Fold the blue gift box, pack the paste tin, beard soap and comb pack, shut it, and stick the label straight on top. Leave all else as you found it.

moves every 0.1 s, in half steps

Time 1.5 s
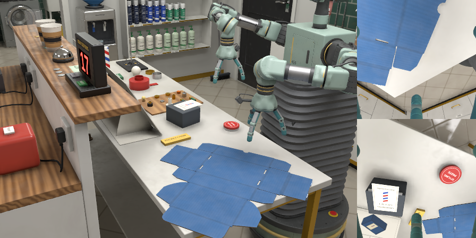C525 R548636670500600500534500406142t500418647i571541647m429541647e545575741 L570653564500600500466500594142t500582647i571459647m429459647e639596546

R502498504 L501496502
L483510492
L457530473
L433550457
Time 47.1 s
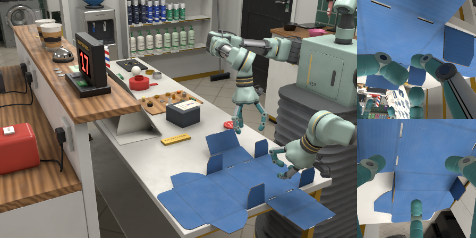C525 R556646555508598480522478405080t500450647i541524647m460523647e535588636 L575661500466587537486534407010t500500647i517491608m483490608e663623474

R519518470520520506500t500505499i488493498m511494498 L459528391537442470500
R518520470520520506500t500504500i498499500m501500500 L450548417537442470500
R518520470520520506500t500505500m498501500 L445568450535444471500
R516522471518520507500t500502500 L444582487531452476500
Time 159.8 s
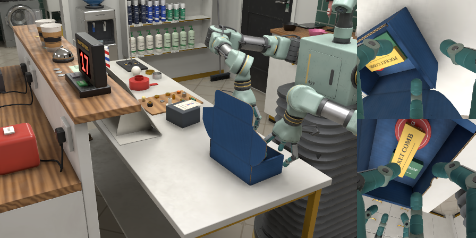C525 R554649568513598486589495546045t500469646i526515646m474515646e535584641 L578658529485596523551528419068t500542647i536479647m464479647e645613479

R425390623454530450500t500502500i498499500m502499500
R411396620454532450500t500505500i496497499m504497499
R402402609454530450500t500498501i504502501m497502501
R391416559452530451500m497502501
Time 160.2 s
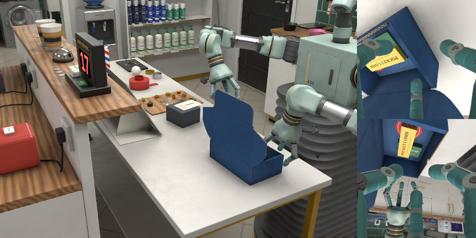C525 R540632585534584458592479533040t500471646i524514646m476514646e533590676 L578658529485596523551528419068t500542647i536479647m464479647e646613479

R382432500452530451500
R378452440452532451500t500499500
R384468409455530452500
R418482423468522466500
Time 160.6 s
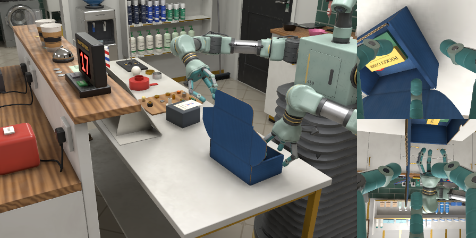C525 R521623576545559433589462526045t500469647i526515646m474515647e532599677 L577658529485596523551527419068t500542647i536479647m464479647e646613479

hold
R486494484
hold
hold
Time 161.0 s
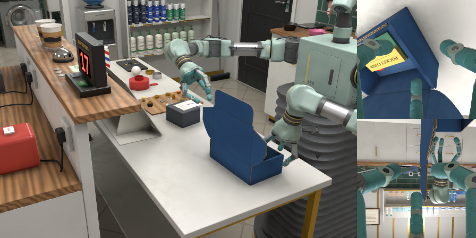C525 R518622573545553428588459525045t500469647i526515646m474515647e531603672 L578658529485596523551528419068t500542647i536479647m464479647e646613479

hold
hold
hold
R505498498 L504498498
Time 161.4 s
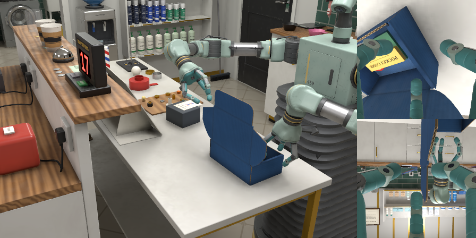C525 R518623573545553428588459525045t500469647i526515646m474515647e531603672 L577658529485596523551528419068t500542647i536479647m464479647e646613479

R505498498
R505498498
hold
hold
hold
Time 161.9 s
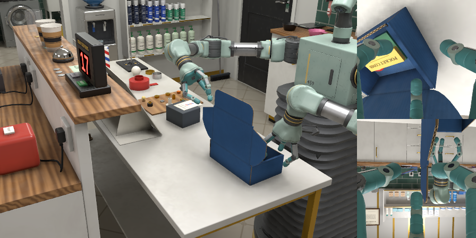C525 R518623572545553428588459524045t500469647i526515646m474515647e531603672 L578658529485596523551528419068t500542647i536479647m464479647e646613479

R515496480499500498500 L503516501
R530496458 L503530501
R541496440501500497500e495498459 L503540501
R542496438500500500500e497496458 L500536500
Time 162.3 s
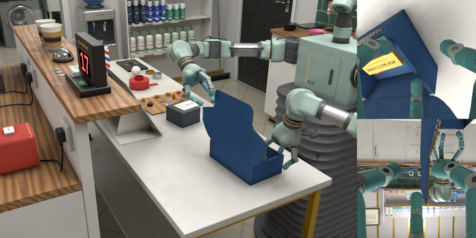C525 R521623567545553428587458525045t500469647i526515646m474515647e531603669 L578662529485596523551527419068t500542647i536479647m464479647e646615479

R537494455492492512500
R530492478483482527500 L503518501
R522492495477474536500
R518494501475470542500 Lm499502501
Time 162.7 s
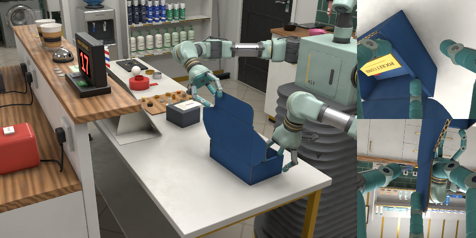C525 R527622561545553428589470534045t500469647i526515646m474515647e531603666 L578663529484596524551529419069t500542647i537478646m464478646e647616479

R519494503478468545500
R521496502483466547500 Li499502502
R522498501491466550500 Lm499502501
R524502500496466550500i499497500 Li499502502
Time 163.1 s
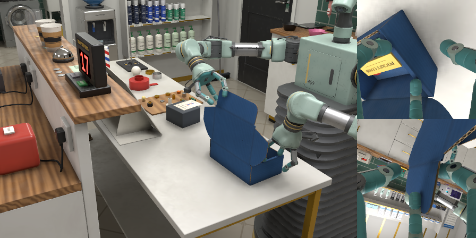C525 R529621562544557431586496552046t500469647i527519647m473513647e531602666 L578663529484596524551529419068t500542647i537478646m464478646e647616479

R523504498501466552500i499495500m501503500 Lm499503501
R523508497505466550500m501505500 Li499503502
R522510495507464551500i499493499 L501516502
R520514496507464550500i498492499m501506500 Lm499503501
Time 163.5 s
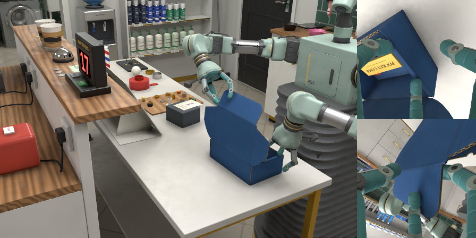C525 R533622563540569439572517567047t500469647i527521647m473512646e531596663 L578663529484596525551529419068t500542647i536479646m464479646e647616479

R519514498507462550500i498491499m502507501
R517516499506460548500m501508501
R516516502504456544500i499490498 Lm498502501
R512516503503456540500i498489498m501509502 Li499504501
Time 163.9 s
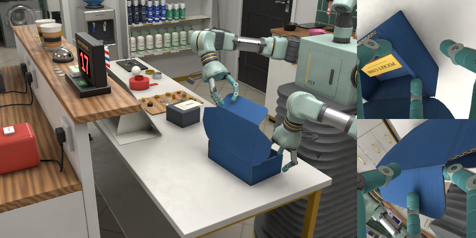C525 R536624563533580449550531581046t500469647i526521647m472509645e531590660 L578663529484596525551529419068t500542647i537477647m464479646e647616479

R501514508507470530500i499488498
R488510516513490519500i499488498m502515503 Li499505500m497502501
R476510524517512504500i499487497m502516502
R472512530515524494500i499488497m503516502
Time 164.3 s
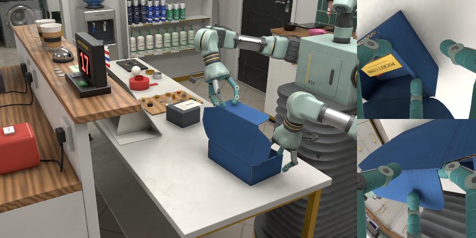C525 R535627564528585456538532587046t500469647i526515647m471512647e532587658 L578663529484596525551530419068t500542647i537477647m464479646e647616479

R475524527511524491500m504513501 Li499506500
R484538518508520492500m505510500 L502516504
R491552509i502497500m505506499
R495556502i504498501m506504499 Li499505500
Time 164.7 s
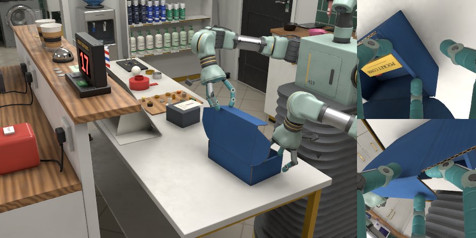C525 R532631567527586457549526583045t500469647i524507644m472523648e532589661 L578663529483596524551529419068t500542647i537479647m464479646e647616479

R496554502i505500501m507502498 Lm496502502
R498546501i504501501m505499499
R498532501i502506502m505497499 Li498505501
R500514500i499507501m504496499 Li498504501
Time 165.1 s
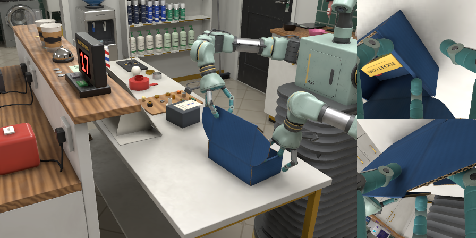C525 R532638567527586457550525583047t500469647i528508646m474523647e531593661 L578663529483596524550529419067t500542647i537481646m464479647e647616479

R500482500i498507501m504495499 Li498503501
R498450501m504495499 Lm496501501
R492420506m504497499 Li499502501
R483404510501504497500t500497499i504503500m500499499 Li499501501
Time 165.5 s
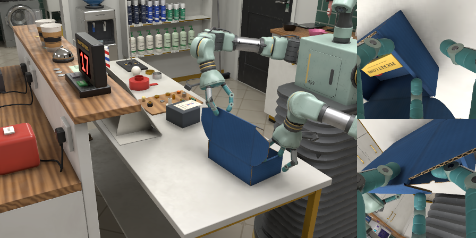C525 R532635567527586457550525583047t500468647i526515647m476520647e531590661 L578663529483596524550529419067t500542647i536481647m464479647e647616479

R464412513504514489500t500489500i509505500m492503500 Li499501500m495501501
R448434516508528479500t500490500m489504500 Li499501500
R436464517512544468500t500494500i506503500m490501500 Li499500500
R433488516515556460500t500499500m494499500
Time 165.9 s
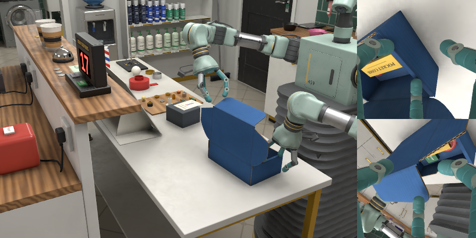C525 R524621570529585457562517577065t500458647i534520647m467522646e532584659 L578663529483596524550529419067t500542647i536481646m464479646e647616479

R433506516517562455500
R437518515518566453500
R441530515518566453500 Li499499501
R447540514518566453500
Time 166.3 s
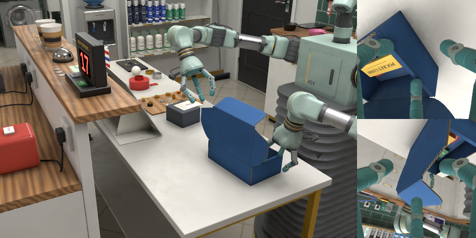C525 R514623572535582454586491550066t500459647i535520647m465521646e532586657 L578663529483596524550529419067t500542647i536480646m464479646e647616479

R455548513517566453500
R462556512517566453500 Li500499501
R464558513517566453500
R466560513518564453500 Lm495502502
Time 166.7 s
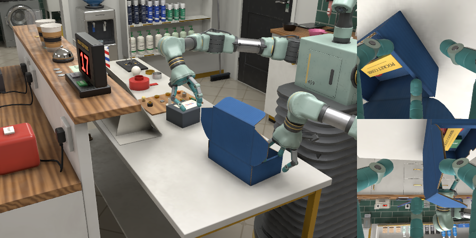C525 R507631574538576448592464514066t500459647i535520647m465521646e531593657 L578663529483596524550529419067t500542647i536480646m464479646e647616479

R468560512518564453500 Li500498502
R476562504517562455500
R493574484514548468500
R511582465508530479500
